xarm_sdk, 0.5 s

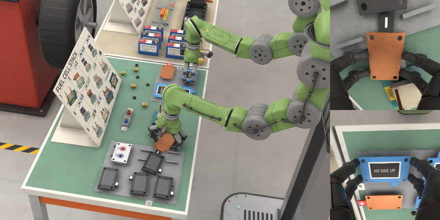R 470 -348 20, 0 0 -100, 1 100 0, 92, tips 18 -54 147, 18 54 147, -18 54 147, -18 -54 147. L 517 76 0, 8 -5 -100, 94 -33 9, 54, tips 18 35 133, 18 -35 132, -18 -35 132, -18 35 132. Base. Camera 401 1306 1296, 8 -73 -67, -99 -15 5
right.set_servo_cartesian([470.3, -348.0, 19.9, 179.8, 0.0, 179.6])
right.set_gripper_position(621)
right.move_thumb(18.4, -54.4, 147.2)
right.move_index(18.4, 53.7, 147.1)
right.move_middle(-18.4, 53.8, 146.7)
right.move_ring(-18.4, -54.4, 147.0)
left.set_servo_cartesian([517.1, 76.2, 0.2, 175.0, 1.0, 70.8])
left.set_gripper_position(364)
left.move_thumb(18.5, 35.3, 133.1)
left.move_index(18.4, -34.7, 132.2)
left.move_middle(-18.4, -35.0, 132.1)
left.move_ring(-18.4, 35.1, 132.2)
base.move(0.0, 0.0, 0.0)

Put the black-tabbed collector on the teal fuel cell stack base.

right.set_servo_cartesian([469.3, -347.9, 20.7, 179.9, 0.0, 179.6])
right.set_gripper_position(520)
right.move_thumb(18.4, -49.5, 147.6)
right.move_index(18.4, 46.3, 147.7)
right.move_middle(-18.4, 45.8, 147.7)
right.move_ring(-18.4, -46.0, 147.8)
left.set_servo_cartesian([516.5, 76.5, 1.0, 174.7, 1.0, 70.8])
left.set_gripper_position(226)
left.move_thumb(18.5, 22.7, 133.7)
left.move_index(18.4, -16.7, 128.6)
left.move_middle(-18.4, -16.4, 128.9)
left.move_ring(-18.4, 16.8, 128.9)
base.move(0.1, 0.1, 0.0)
